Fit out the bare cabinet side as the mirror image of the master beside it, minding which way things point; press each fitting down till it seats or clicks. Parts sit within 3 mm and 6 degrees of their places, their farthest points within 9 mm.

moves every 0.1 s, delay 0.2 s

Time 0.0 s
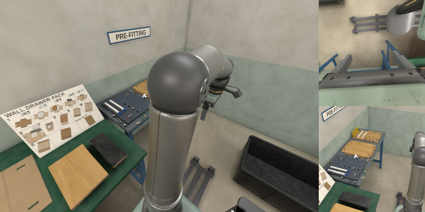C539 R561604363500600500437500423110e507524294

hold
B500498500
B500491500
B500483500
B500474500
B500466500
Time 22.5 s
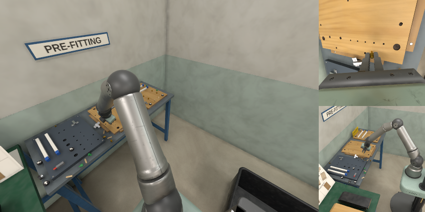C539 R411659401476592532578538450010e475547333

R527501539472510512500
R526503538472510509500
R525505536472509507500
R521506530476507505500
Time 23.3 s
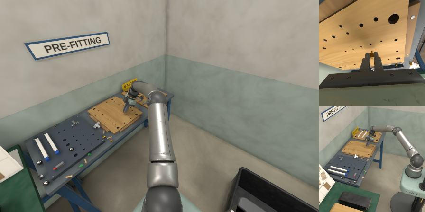C539 R432661430451583472552502415010e495593366

hold
hold
hold
hold
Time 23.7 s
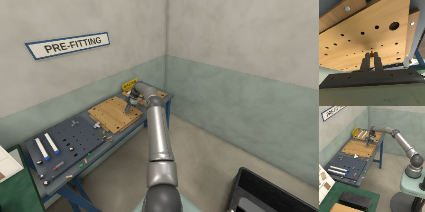C539 R432662431451582470552500414010e495595367

hold
R500503499500500501500
R500505499500500502500
R500505500
R500503501
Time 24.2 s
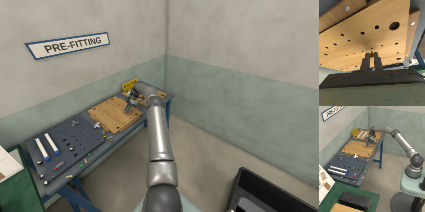C539 R432663431451582470552500414010e495594367

R500503500
R500503500
R501504500
R501504500499500499500
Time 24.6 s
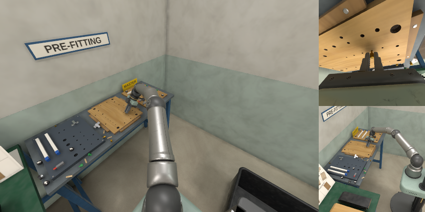C539 R432665431450581470552501414010e496595367

hold
R500503499
hold
hold
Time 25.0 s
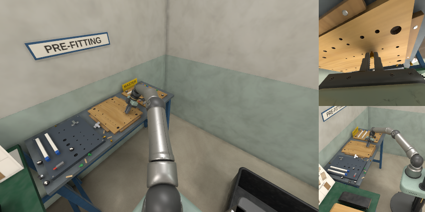C539 R432665431450581470552500414010e495596368

R501508499
R501513499
R501515499
R501516499500500498500
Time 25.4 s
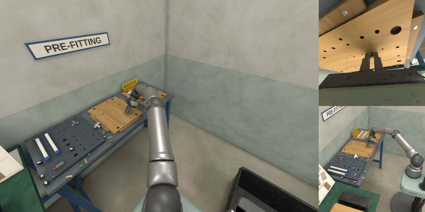C539 R432666431450581470551500414010e495597368

R501516499
hold
hold
R501509499500500498500
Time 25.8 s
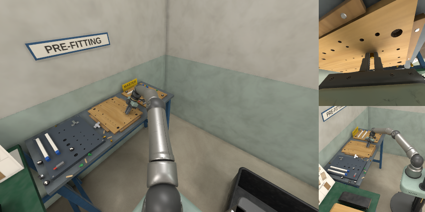C539 R432667432449580470551501414010e495598368

R500503500
R500501500
R500500500501500499510
R500500500501500500508
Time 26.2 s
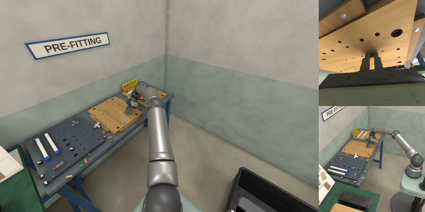C539 R432667431449581470551500414010e495597368

R500498500
R500490500
R500482498
R497482485502499497500
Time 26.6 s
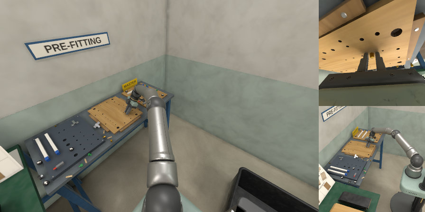C539 R432665431449581470551501414018e496595367

R494486469504499494500
R492491454506499491503
R492496445507499488500
R490499440508498487500
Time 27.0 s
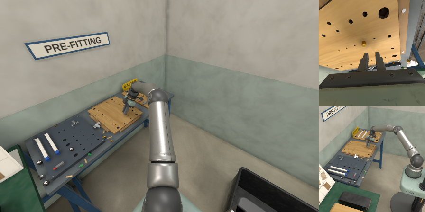C539 R430659422455585474552501415018e498583364

R490501438508498487500
R490503439507498488500
R490504440507498488500
R491506442507498488500
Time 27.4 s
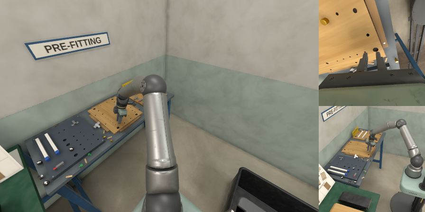C539 R425659392474595485554502416021e492554345

R491507447506498488500
R494508461504499491500
R496508475503499495500
R499507487501499497500
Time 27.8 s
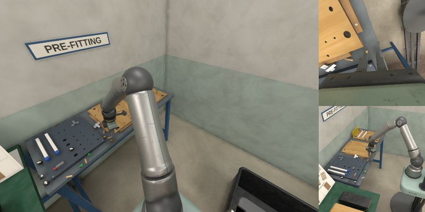C539 R422662371490599494556501417021e481544332

R499505496
R500503500
hold
hold
